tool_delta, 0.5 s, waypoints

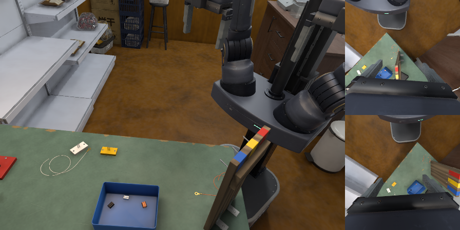R 99 225 594, 0 100 0, 65 0 -76, 110. L 321 194 399, 0 100 0, 65 0 -76, 110. Base. Camera 634, 5 65 76, 100 -8 0

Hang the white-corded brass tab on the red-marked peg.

R500500500500500500500 L499500500 B512396645
